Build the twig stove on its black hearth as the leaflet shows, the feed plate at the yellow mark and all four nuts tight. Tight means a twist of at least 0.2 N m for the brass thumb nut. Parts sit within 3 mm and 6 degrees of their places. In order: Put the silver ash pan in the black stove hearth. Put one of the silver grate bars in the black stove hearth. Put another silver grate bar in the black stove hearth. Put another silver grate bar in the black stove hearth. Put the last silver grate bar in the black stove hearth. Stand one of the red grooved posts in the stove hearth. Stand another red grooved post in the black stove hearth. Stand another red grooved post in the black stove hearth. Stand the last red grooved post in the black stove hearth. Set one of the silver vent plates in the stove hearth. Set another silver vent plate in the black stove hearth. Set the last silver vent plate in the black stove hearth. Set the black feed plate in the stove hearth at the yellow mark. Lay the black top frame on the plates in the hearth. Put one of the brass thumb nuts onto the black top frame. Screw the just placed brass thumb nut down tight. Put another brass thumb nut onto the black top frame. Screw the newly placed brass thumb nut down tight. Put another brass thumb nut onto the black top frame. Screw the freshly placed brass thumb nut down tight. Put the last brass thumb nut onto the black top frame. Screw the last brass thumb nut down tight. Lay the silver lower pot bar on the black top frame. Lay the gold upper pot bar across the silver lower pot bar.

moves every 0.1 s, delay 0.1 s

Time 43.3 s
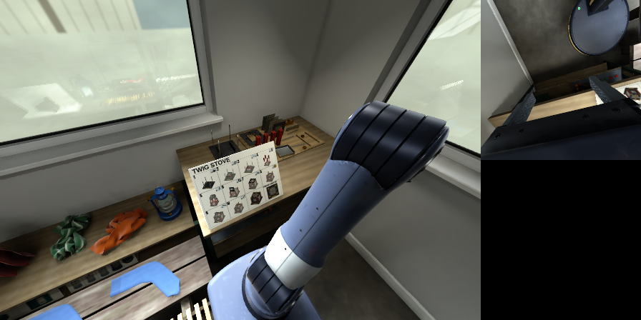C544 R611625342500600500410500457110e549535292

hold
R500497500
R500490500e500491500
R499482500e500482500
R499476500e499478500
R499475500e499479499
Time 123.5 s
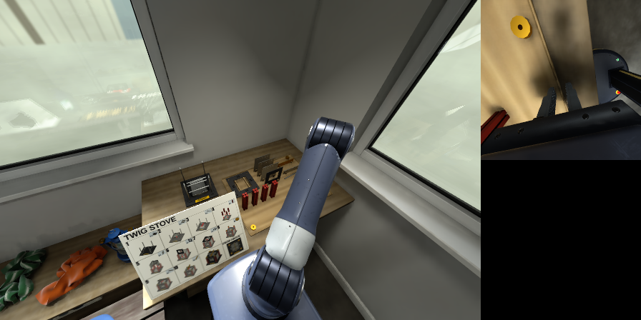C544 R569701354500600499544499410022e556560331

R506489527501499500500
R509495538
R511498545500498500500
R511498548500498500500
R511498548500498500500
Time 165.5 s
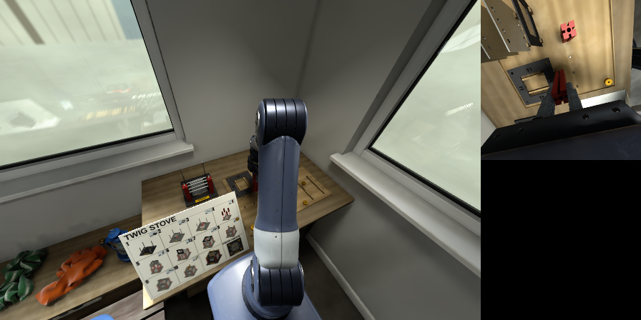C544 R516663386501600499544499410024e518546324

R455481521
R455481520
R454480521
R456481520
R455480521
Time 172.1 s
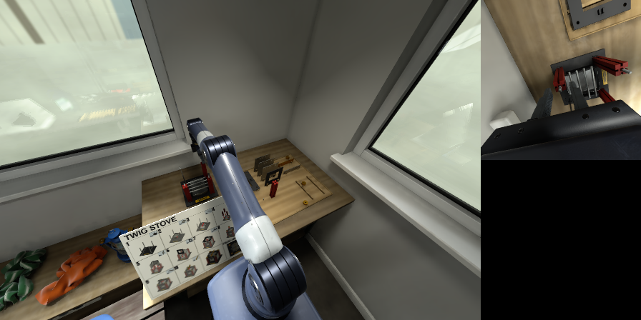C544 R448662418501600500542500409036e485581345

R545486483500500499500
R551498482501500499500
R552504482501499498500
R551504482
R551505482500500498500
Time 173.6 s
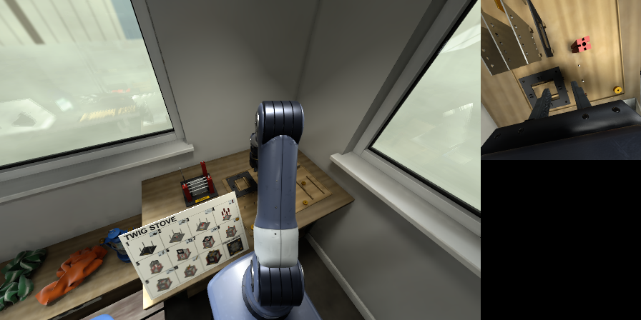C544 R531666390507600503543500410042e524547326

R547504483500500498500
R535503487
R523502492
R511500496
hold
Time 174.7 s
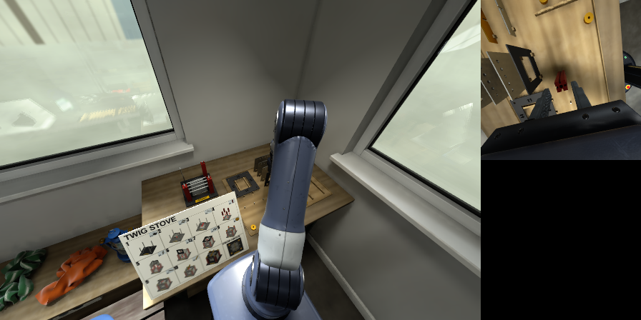C544 R547667384509599504543500410042e532546324

hold
hold
hold
R499500499
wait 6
R500506500
R500514500500499500500
R501519500
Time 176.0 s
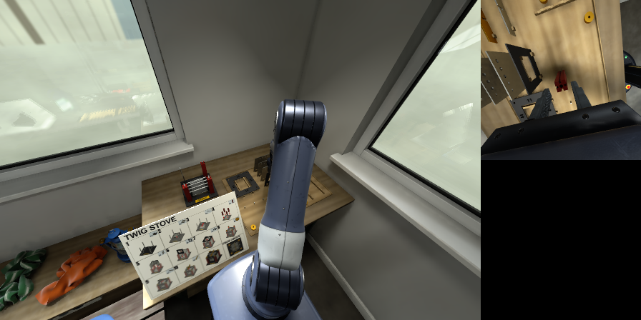C544 R547669384509599504544500410042e532548326

R501521499
R500519499
R500516500
R500508500
hold
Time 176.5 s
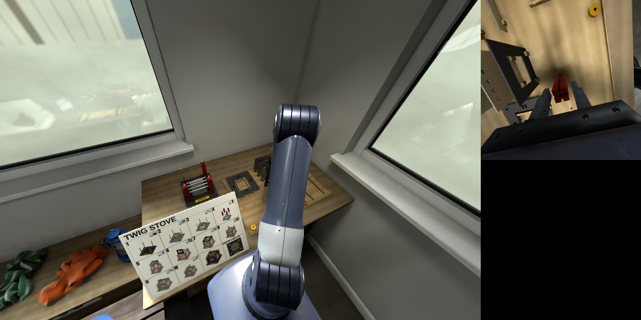C544 R547679384509600504544500410042e533552331

hold
R500500499500500500460
R500500500500500500460
R500499500500500500461
hold
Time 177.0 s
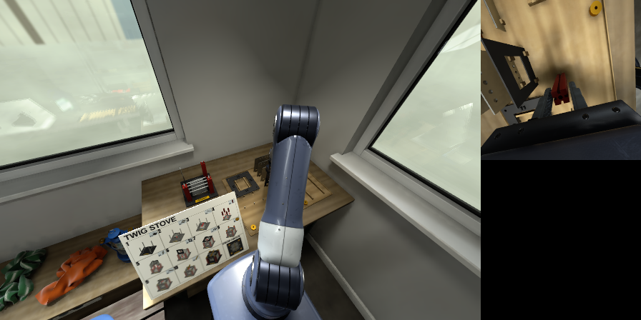C544 R547680384509600504544500410025e533553332

hold
hold
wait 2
R500491499
R499481499
R496466499500499500500
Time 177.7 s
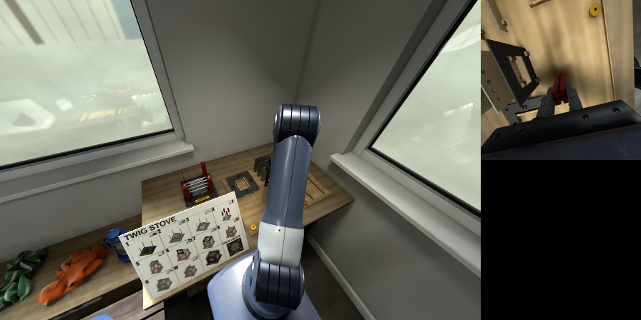C544 R547676384509600504544500410024e532550329

R492456500500497500500
R480454503500493500500
R468460504499489500500
R458472506499486501500
R452482508499484501500
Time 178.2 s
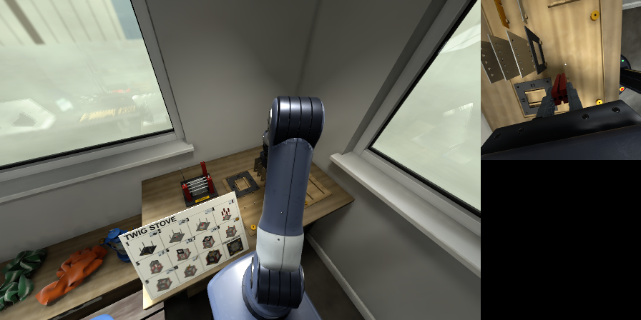C544 R533655386508600505558499418024e525542318

R448488509499483501500
R448490508499483501500
R448491508500482501500
R448490508500482501500
R448490508500482501500
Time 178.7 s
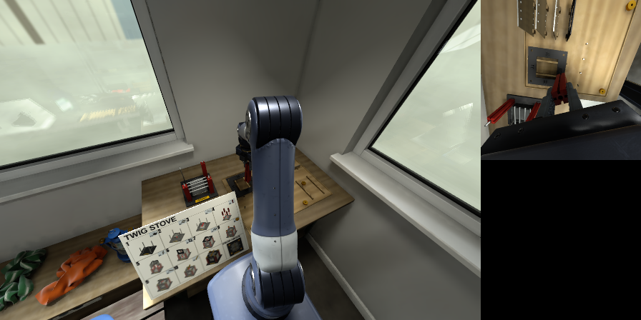C544 R505649391506600505581499442024e514542319

R447490509500482501500
R448491508500483501500
R448490508500483501500
R448490508500483501500
R449490508501483501500
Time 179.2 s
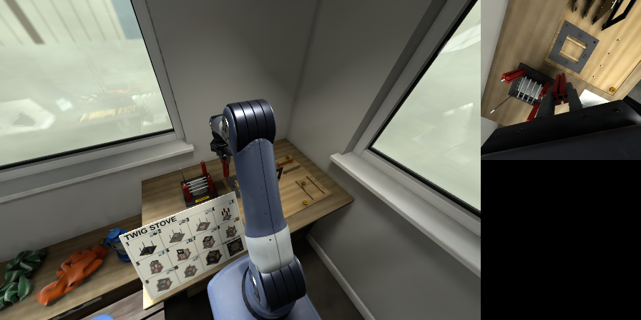C544 R476644396503600506596499472024e502547322

R448490509501482501500
R448490508500482501500
R449490508501482500500
R449490508501483500500
R449490508501483501500
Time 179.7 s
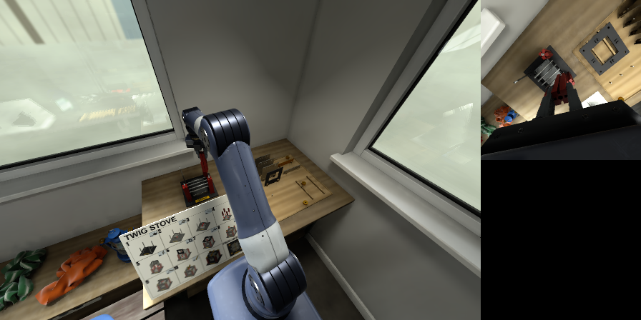C544 R447640401500600508600499506024e489556327

R449490508501483501500
R448489508501482501500
R450490508501483500500
R459494507501486500500
R469498505501489501500
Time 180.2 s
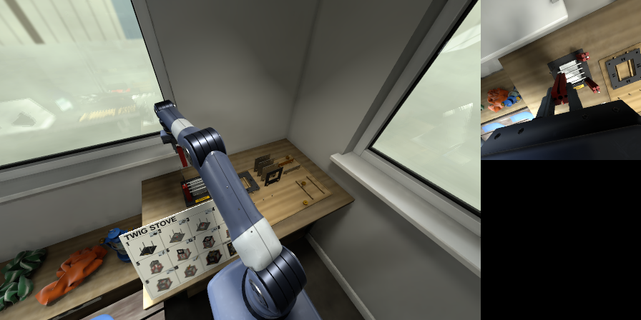C544 R420636405498600508593499536024e474574334

R482505503501493501500
R493511501
R499508501
hold
hold
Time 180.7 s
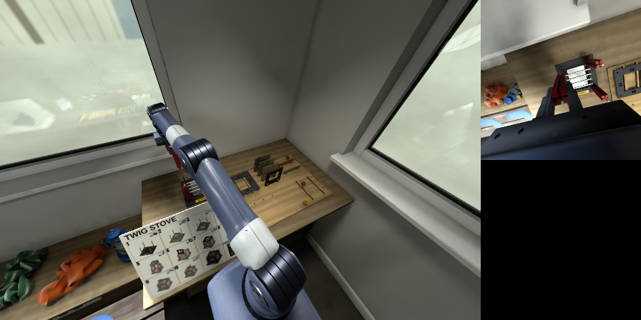C544 R414639407497600509591499542024e470581335

hold
hold
hold
R503498499
hold
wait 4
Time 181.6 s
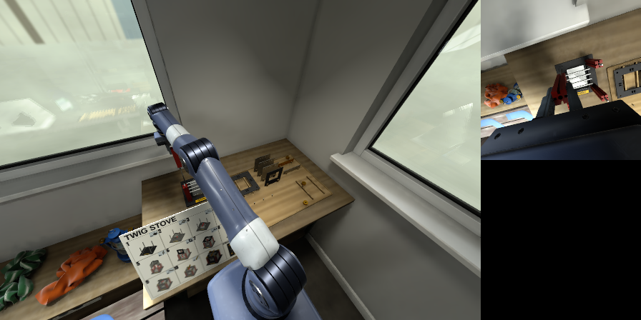C544 R415639407497600509591499542024e471581335

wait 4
R501502499
R500505499500500501500
R500506499
R501504499
R501502499
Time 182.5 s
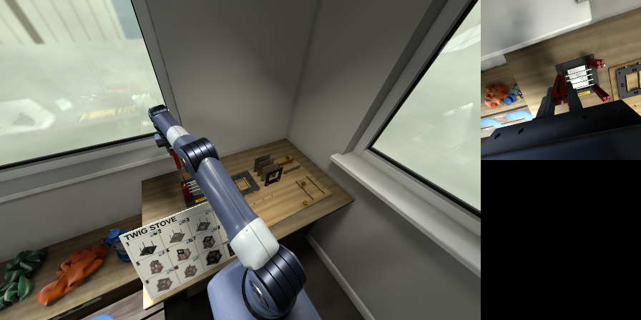C544 R415642406496600509591500542024e471580335

hold
hold
hold
R502506500
R502514500
R502525499
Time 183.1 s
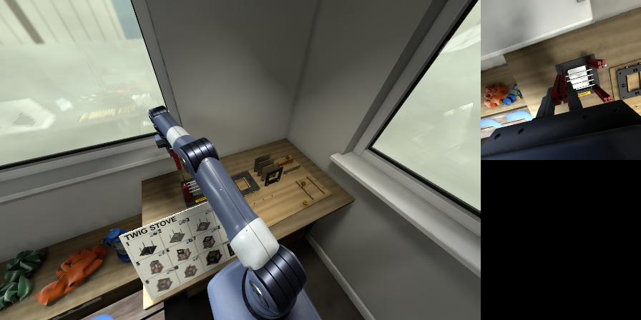C544 R415644406496600509591500542024e471581335

R501532499
R501537499
R501537500
R501536500
R501537499
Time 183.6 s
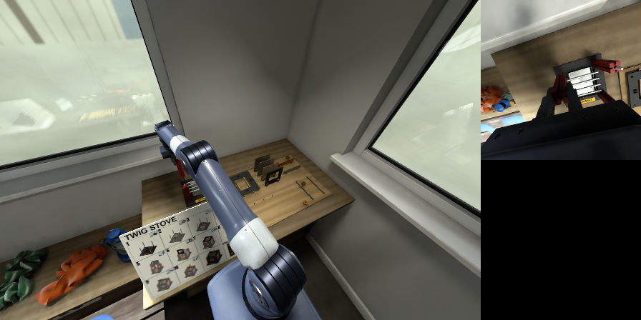C544 R415663406496600509591500542024e469586337

R501532499
R501527499
R502517500
R502508500
R501502499
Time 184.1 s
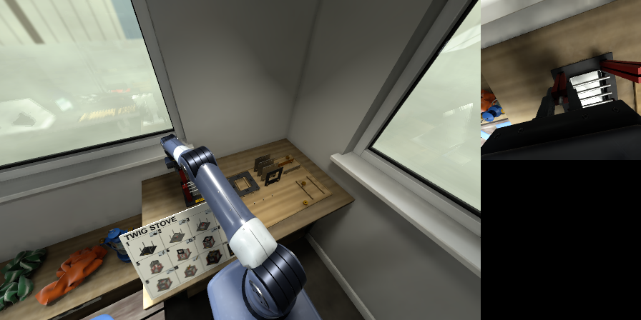C544 R415678406496600509591500542024e468591339

R501500499
hold
hold
R501501499500500500512
hold
hold
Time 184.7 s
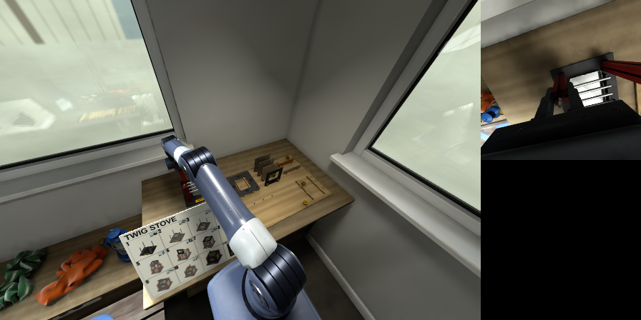C544 R415679406496600509591500542036e468592339

hold
R501498500
hold
hold
R501491499
R501480499
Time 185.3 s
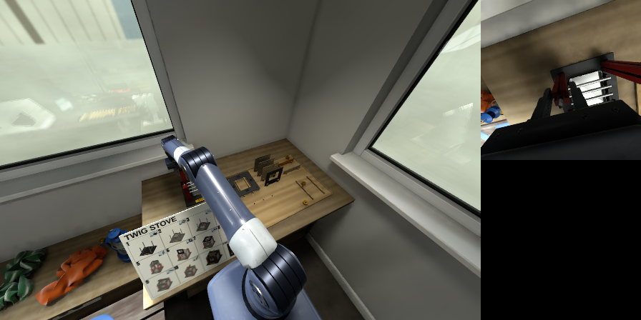C544 R415679406496600509591500542036e468592339

R503467499
R506458500500501500500
R518460502499506501500
R531468505499510501484
R542483507499514501500
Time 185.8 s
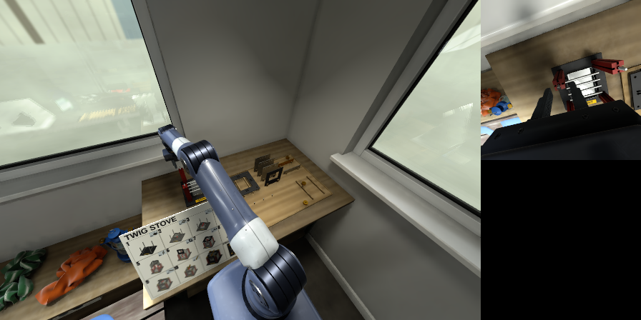C544 R420661407496600509593501536036e474578336

R547496507498516501500
R552502508498518501500
R553504509498518500500
R553504508498518500500
R553504508498519501500
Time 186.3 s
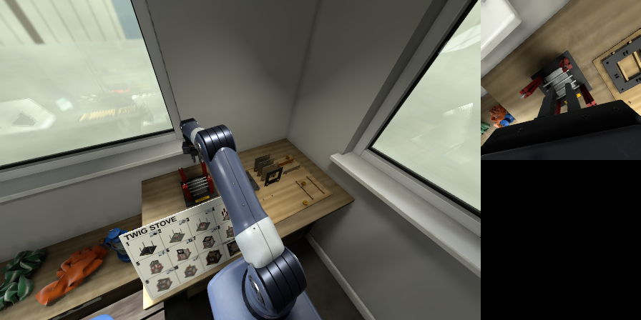C544 R446660412497600507600503505020e488569338

R553503509499519501500
R554504509499519500500
R554504508498518500500
R554504508498518500500
R553504509498519500500
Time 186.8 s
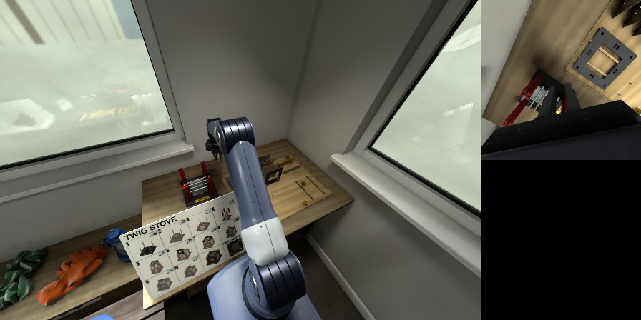C544 R475662417497600505595504470020e502565341

R552503508499519500500
R554504508499518500500
R554504509499518499500
R553504509498519499500
R552504508498518500500
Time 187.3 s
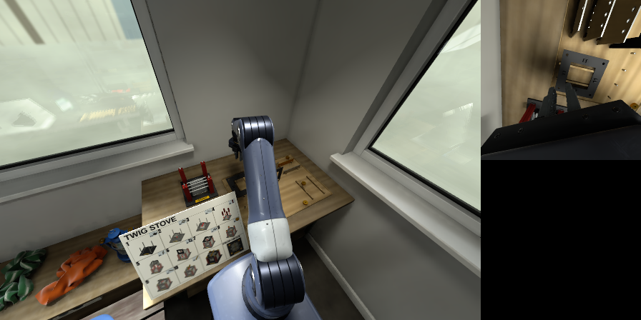C544 R504665422499600502579502438020e515567345

R553503508499518500500
R553504508499519499500
R551503508499518499500
R548503508499517499500
R536502506500513499500
